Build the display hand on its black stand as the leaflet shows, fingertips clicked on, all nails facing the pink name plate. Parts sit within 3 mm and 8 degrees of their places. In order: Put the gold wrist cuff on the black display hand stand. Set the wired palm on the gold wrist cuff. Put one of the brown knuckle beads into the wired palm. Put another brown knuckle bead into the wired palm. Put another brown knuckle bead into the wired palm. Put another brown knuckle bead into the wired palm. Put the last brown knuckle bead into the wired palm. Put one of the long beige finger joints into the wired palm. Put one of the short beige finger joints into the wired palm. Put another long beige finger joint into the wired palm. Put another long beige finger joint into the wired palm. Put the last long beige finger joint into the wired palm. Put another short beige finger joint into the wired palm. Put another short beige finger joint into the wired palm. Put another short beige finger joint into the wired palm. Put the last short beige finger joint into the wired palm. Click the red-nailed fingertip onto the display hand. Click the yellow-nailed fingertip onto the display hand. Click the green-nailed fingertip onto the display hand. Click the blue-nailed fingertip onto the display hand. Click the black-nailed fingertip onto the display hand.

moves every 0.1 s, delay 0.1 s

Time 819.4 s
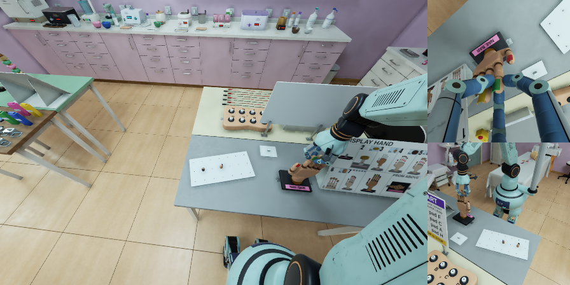C553 R602622327500600501464499593015t500484646i513508646m487508646e566509266

hold
Rt500499500i502501500m498501500
Rt500498500i502501500m497501500
R500499500t500498501i502501501m497501501
R500495500i502501501
R500487500i502501501
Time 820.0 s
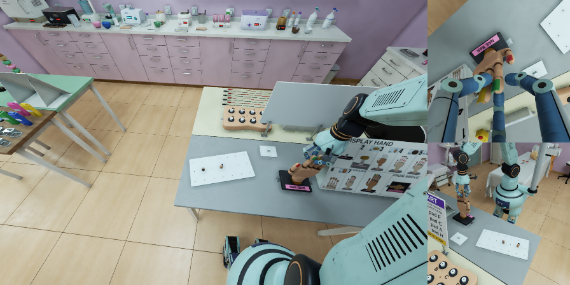C553 R602622327500600501464499593024t500479646i517510646m482510646e566509265

R499476500
R496472501500499500500
R489476502500496500500
R481487504499494500500
R472503506499492500500
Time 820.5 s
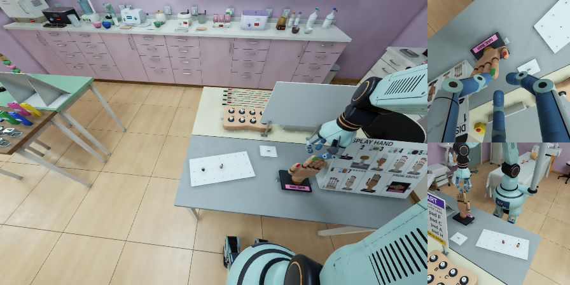C553 R598610328500600502460499592026t500479647i518511647m482510647e563507260

R465518508500490500500
R461527509500487500500
R459530509500485501500
R458530509500484501500t500499500
R458530509500483500500
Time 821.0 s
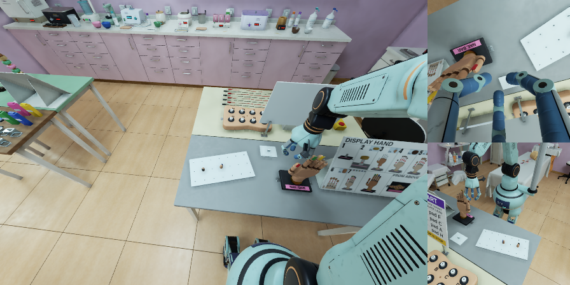C553 R578622332500600501440500580026t500479647i518511647m482510647e560508263

R458529509500482500500
R458530509500481501500
R458530509500481501500
R459530509500481501500
R459530509501481501500
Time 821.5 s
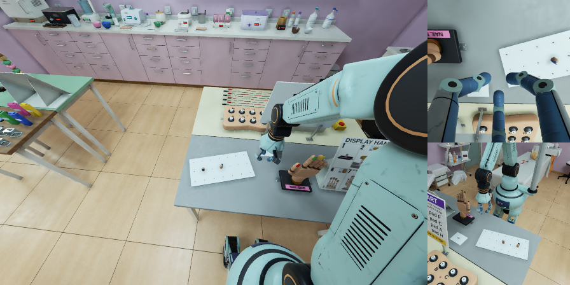C553 R555638337501600500416501555027t500478647i518511647m482510647e555513275

R459530508501481501500
R458530509500482501500
R459530509500483501500
R459530509500484501500
R459530509500485500500
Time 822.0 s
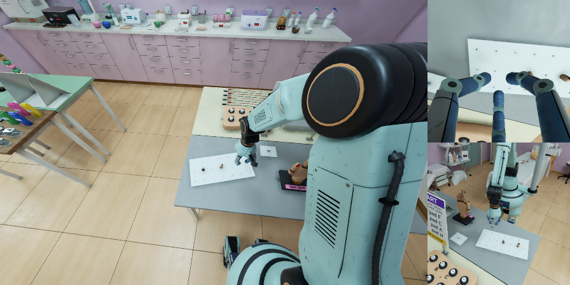C553 R532655342500600500403500523027t500478647i518511647m482510647e545522289

R460528509501487500500
R463526507501489501500
R470522506500492501500
R477517505500495501500
R485511504
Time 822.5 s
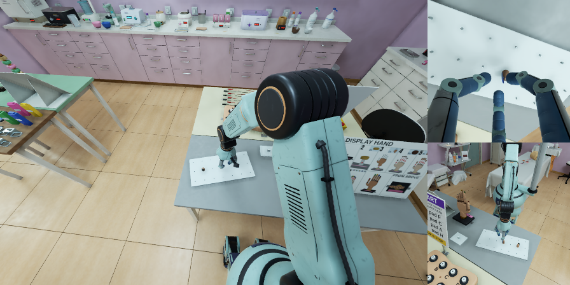C553 R514668345501600500400501504027t500478647i518511647m482510647e533535299

R492505502501499500500
R497502500
hold
R500500500
hold
R500502500500499501500
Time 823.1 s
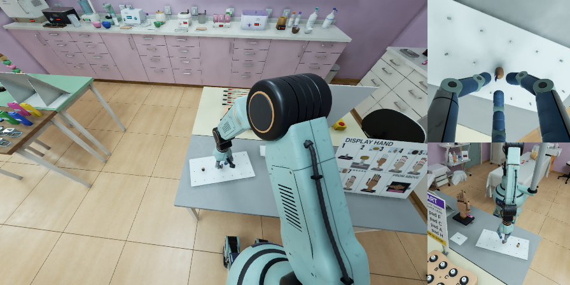C553 R510671346501600500400501502027t500478647i518511647m482510647e530537301

R500506500500498501500
R500511500499498500500
R500517500
R500519500500499500500
R500515500
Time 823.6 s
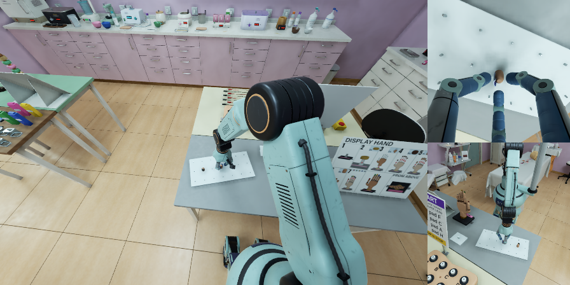C553 R510676346500600499400500499027t500478647i518511647m482510647e529541303

R500508499
R500503500
hold
hold
Rt500505500i496497500m505497500
R500501499
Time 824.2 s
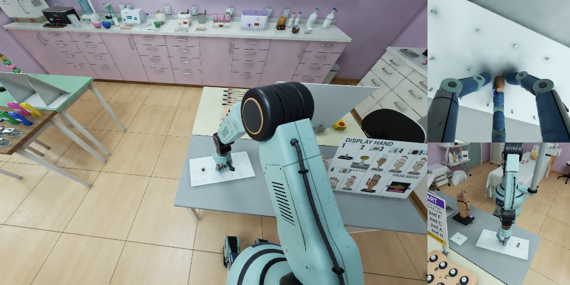C553 R510680346500600500400500498027t500478647i518511647m482510647e529544305

Rt500505500i496497500
Rt500505500i495497500m504498500
Rt500504499i495497498m505497498
Rt500510495i488493493m513493493
Rt500514493i483490489m517490489
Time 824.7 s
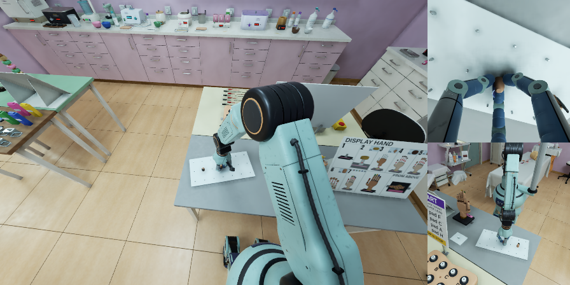C553 R510680346500600500400500498014t500485647i513508647m487507647e529544305

Rt500511494i485492491m515492491
Rt500509495i488493493m512493493
Rt500507496i491495495m509495495
Ri490494495m510494495
Rt500508496i489494494m511494494
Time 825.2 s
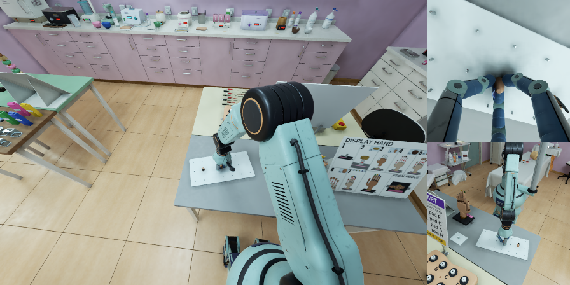C553 R510680346500600500400500498013t500485646i513507646m488507646e529544305

Rt500509496
Ri488493493m512493493
hold
hold
R500495501
R501488500500501500500
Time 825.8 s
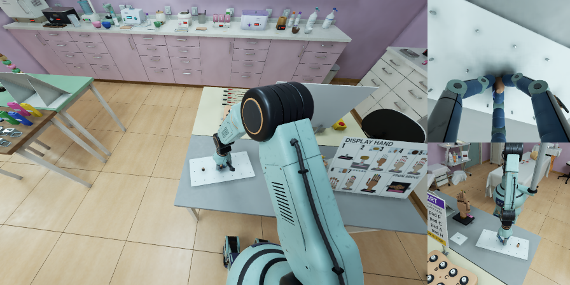C553 R510680346500600500400500498013t500485646i513507646m488506646e529544305

R507479498500503500500
R515472497500507500500
R527469495500513500500
R536467493500518500500
R541467492500521500500t500510495i488492493
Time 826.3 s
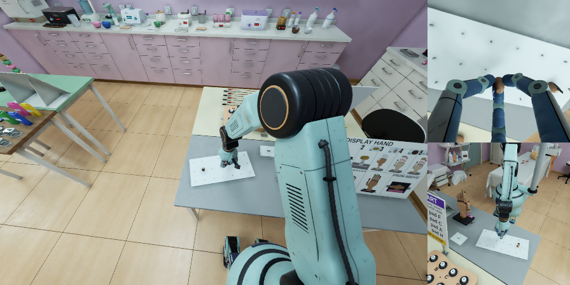C553 R519667344500600500401500513013t500485646i513507646m488506646e534534299

R541467492499524499500t500511494i486491491m514492491
R541467492499526499500t500513493i484490490m516491490
R541467492500528500500t500514493i483490489m517491489
R540467492500530500500i482489489m518490489
R540467492499531499500t500514493i482489488
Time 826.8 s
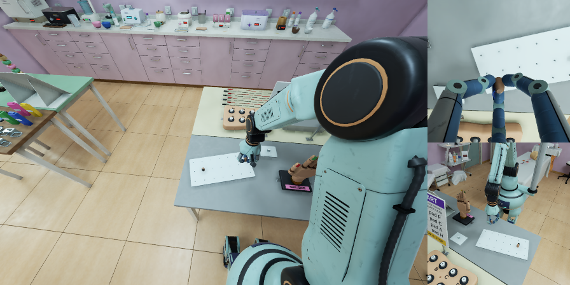C553 R539650340499600501415499553012t500485646i513507646m489506646e548520287

R541468492499531499500
R541467493499532499500
R541466492499533499500
R541467492500533499500
R541468493500532499500
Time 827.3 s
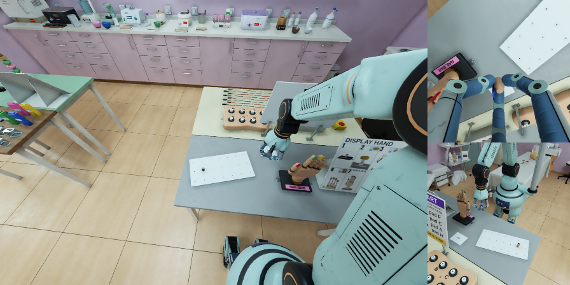C553 R563630335499600500466500594012t500485646i513507646m489506646e556511272

R541467493499531499500
R541468492499530500500
R542470492500529500500
R545474491499527499500
R547479491499525499500
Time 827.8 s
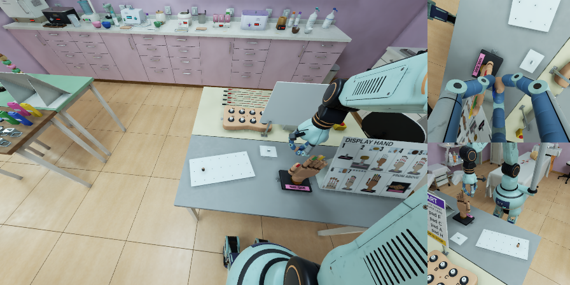C553 R586613331499600501523500597012t500485646i513507646m489506646e560507262

R549487491499523499500
R547496491500519499500
R539504492500514499500
R529509494499510499500
R517511497499506499500t500512494i484491490m514491491
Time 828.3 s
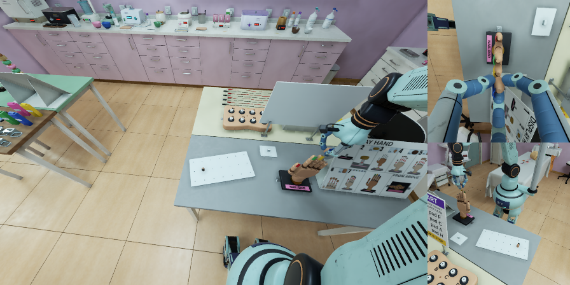C553 R610610326499600500556500583012t500485646i513507646m489506646e566508262

R507510499t500511495i486492492m512492493
R502506499t500510496i487492493m512493494
Rt500510495
Ri488492493
Rt500510495m512493493
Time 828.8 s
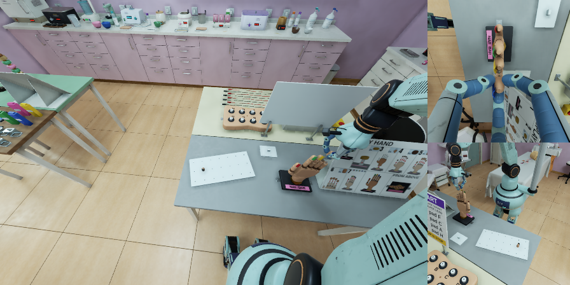C553 R613613326500600500559500581012t500485646i513507646m488506646e569509264

Rt500509496i488493493m511494494
R500502500i489493493
R500504500501501500500
R500505501
R500505501501500500500
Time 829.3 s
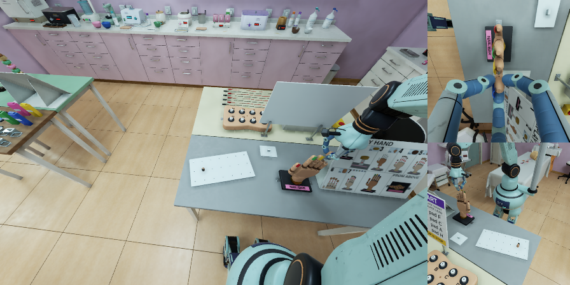C553 R613614326500600500559500581012t500485646i513507646m488507646e569509264

R500506500
R500506499501500500500
R500506500
R500506500501501500500
R500506500
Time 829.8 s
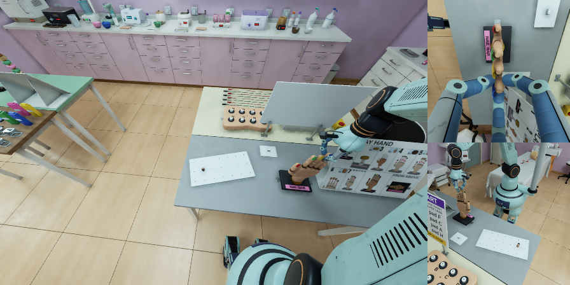C553 R613617326500600502559498581012t500485646i513507646m488507646e569510265

R500505500
R500505500
R500504500
R500504500
R500504500
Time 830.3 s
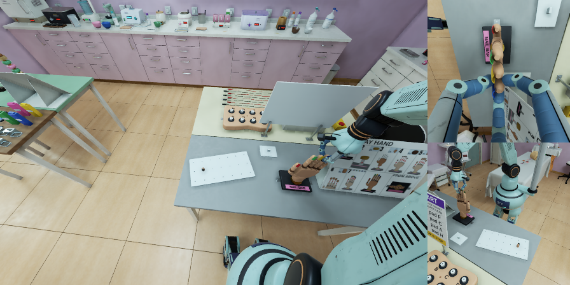C553 R613620326500600502560498580012t500485646i513507646m488507646e570510266

R500503500
R500503500
Rt500510495i488493493m511493493
Rt500511494i486492492m513492492
Rt500513494i484491491m515491491
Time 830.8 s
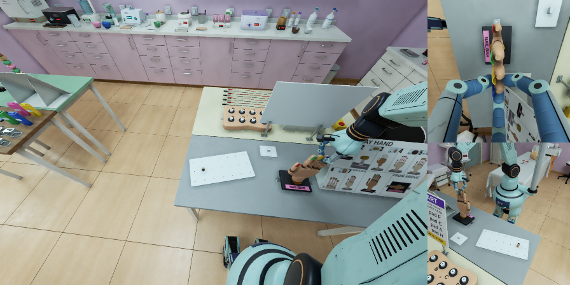C553 R613621326500600502560498580012t500485646i513507646m489506646e570510267

Rt500514493i483490490m516490490
Ri482489489m517490489
hold
R500503500
R500505500
R500506500500499500500
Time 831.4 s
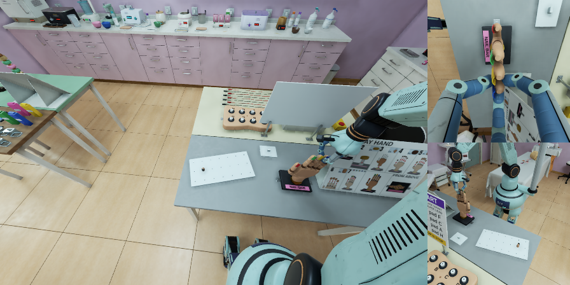C553 R613621326500600502560498580012t500486646i513507645m489506645e571510267

R500507500
R500508500
R500509500
R499509500
R499507500
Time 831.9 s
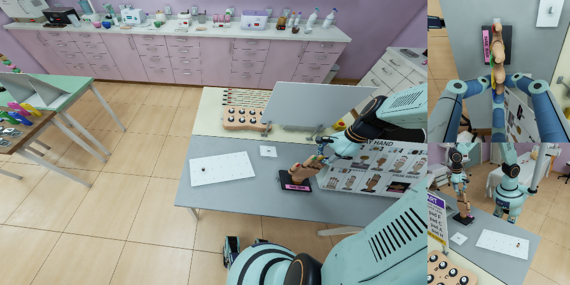C553 R614623326500600503559498581011t500486646i513506645m489506645e571511268

R500507500
hold
hold
Rt500514493
R500500501500500500500
hold
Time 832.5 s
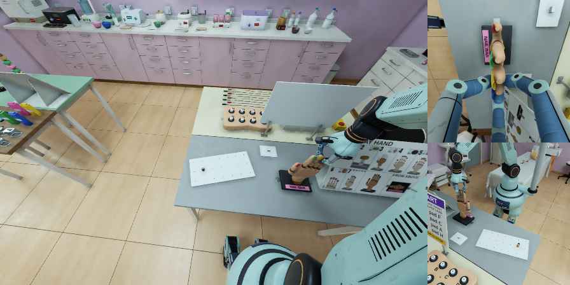C553 R614623326500600503559498581011t500486646i512506645m489506645e571511268

hold
hold
hold
R500500500
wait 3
Rt500511494i486493492m512493493
Rt500504498i495497498m504497498
Rt500499500i501500500m499500500
Rt500497500i503501500m498501500
Rt500496500i504502500m497502500
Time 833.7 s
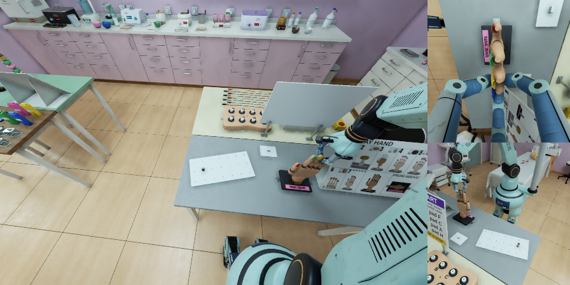C553 R614623326500600503559498581014t500484646i514507646m488507646e571511268

hold
Rm497502500
Rt500499500i501502500m497502500
Rt500498501i501502501m497502501
R500498500
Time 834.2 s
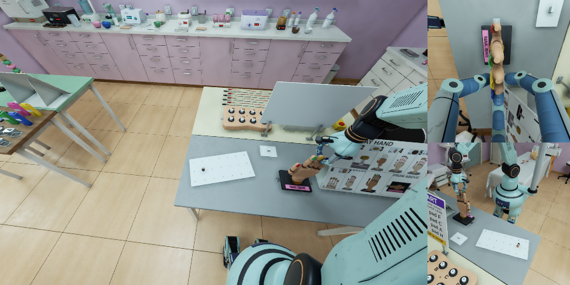C553 R614623326500600503559498581023t500480646i517509646m484509645e571511268

R499494500
R499481500
R497470500m499501500
R488469501
R476476503499501501500
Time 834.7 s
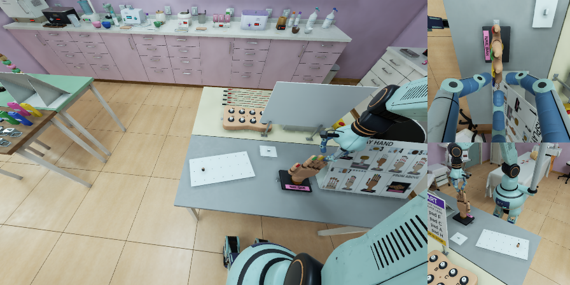C553 R612614326501600503559497581026t500479647i518510647m482510646e569509264

R462488506
R453499507500501500500
R449509506500501500500
R448515506500502500500
R450520506500502501500
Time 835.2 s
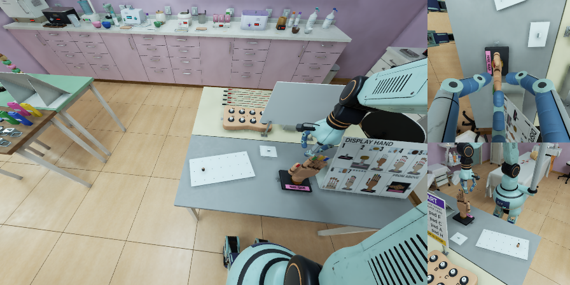C553 R589612329501600502561498579026t500479647i518510647m481511646e561506259

R451524506500502501500
R452526506500502501500
R453527506500502501500
R453528506500502501500
R453528506500502501500
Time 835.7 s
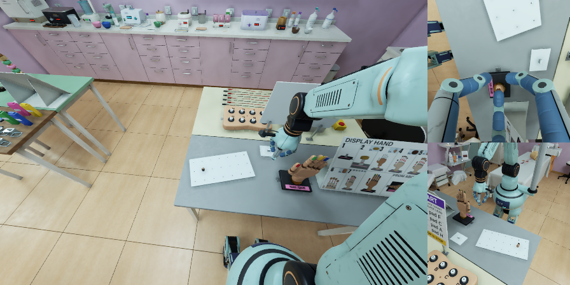C553 R566623332501600502564498577026t500479647i518510647m481511646e556507263

R453528506500502501500
R452529506500502501500
R453528506500502501500
R453528506500502501500
R453528506500502501500
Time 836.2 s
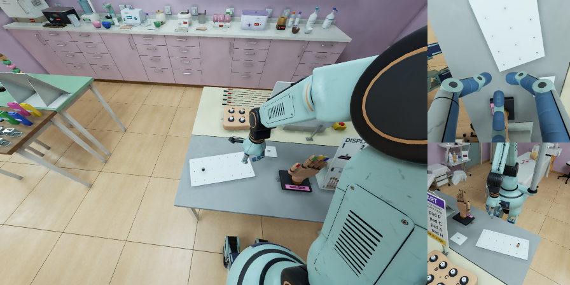C553 R537640335501600501567499574026t500479647i518510647m481511646e549513276

R454528506500502501500
R453528507500502501500
R453527506500502501500
R453528506
R454528506501501501500
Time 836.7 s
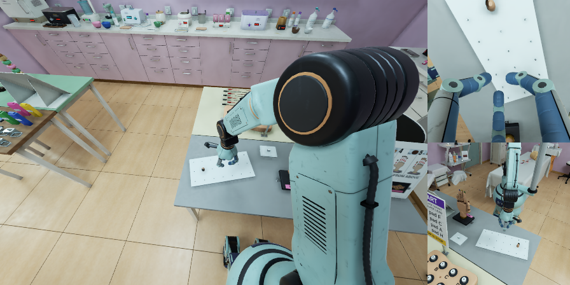C553 R511655338501600500570499572026t500479647i518510647m481511646e535523288

R454527506500502501500
R456526506
R463522505
R471518504501501501500
R481512503
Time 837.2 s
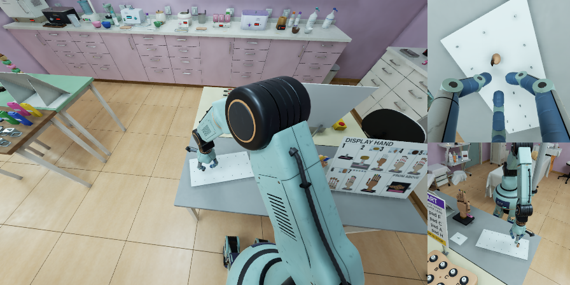C553 R490667341501600499571500571026t500479647i518510647m481511646e521537297

R489507501
R494503501
hold
hold
hold
R501505499500498500500
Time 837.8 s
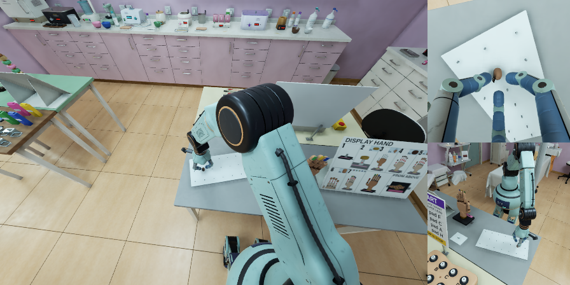C553 R484671342500600500572500570026t500479647i518510647m481511646e517541298

R501510498500497500500
R501516498
R500519499500499500500
R500517500
R500511500
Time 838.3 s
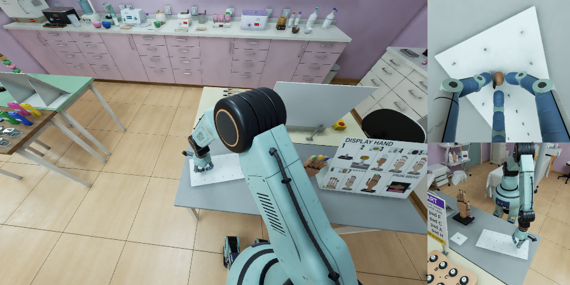C553 R484677341500600500569500572026t500479647i518510647m481511646e515545300

R500505500500500500500
hold
hold
Rt500506500i495497500m504498500
hold
R500501500t500506500i495497500
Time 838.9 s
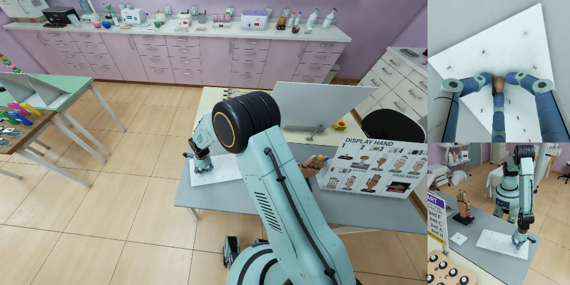C553 R484680341500600500569500572025t500480647i517510647m482510646e514547301

Rt500504499i496498499m504498500
Rt500501499i499500499m504498500
Rt500505498i494496497m505497498
Rt500509495i488493493m509494494
Rt500509496i489493494m508495495
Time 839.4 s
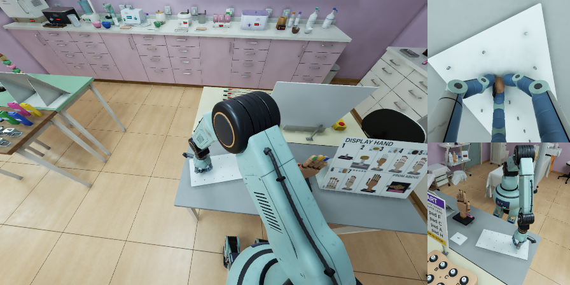C553 R484680341500600500569500572015t500485647i514508647m487508647e514547301

Rt500509496i488493494m509495495
Rt500509496i488492494m509495495
Rm510495495
hold
Rm509495495
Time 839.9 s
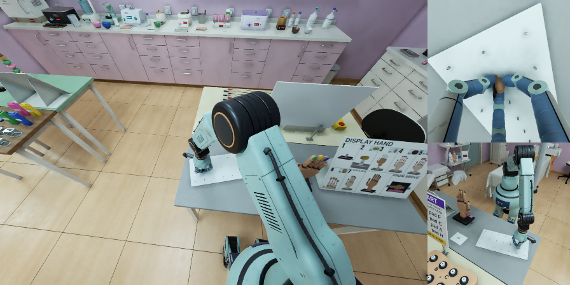C553 R484680341500600500569500572013t500486646i512508646m487507646e514547301

Ri489492494
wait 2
Ri490492494m508496496
hold
Rt500508497
hold
R500499500
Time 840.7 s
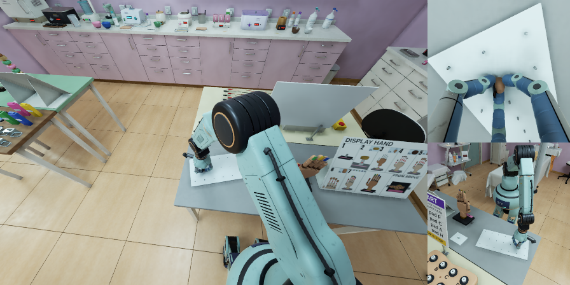C553 R484680341500600500569500572013t500486646i513507647m487507646e514547301

R500495500
R501489500
R508480499t500507496i491493494m507497496
R518474498i492493495m506497497
R531473497
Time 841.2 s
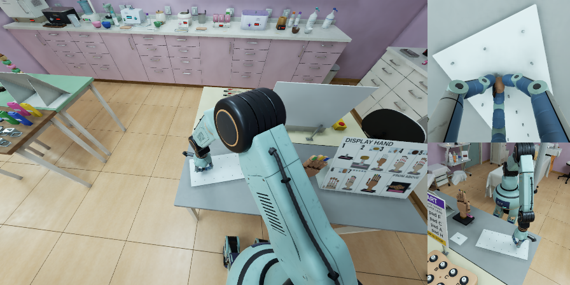C553 R486675341500600500569500572013t500486647i513507646m487507646e516543300

R541474495499499500500t500508496i491493494m507496496
R545474494t500510496i488491493m510495495
R546473494500499499500t500511494i486490491m512494493
R546473494500499499500t500513494i484489490m514492492
R546474495t500513493
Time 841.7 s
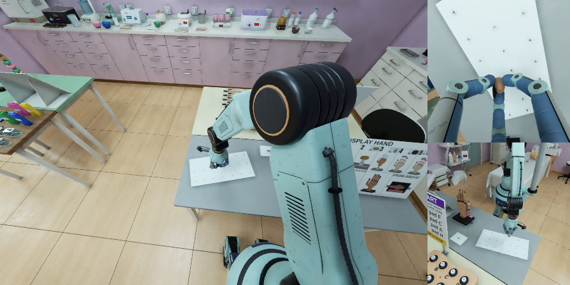C553 R507661339500600500568500573012t500486646i513507646m488507645e531528293

R547473495499498500500i483488489
R546473495
R546474495500498499500
R547474494
R546474494499499499500
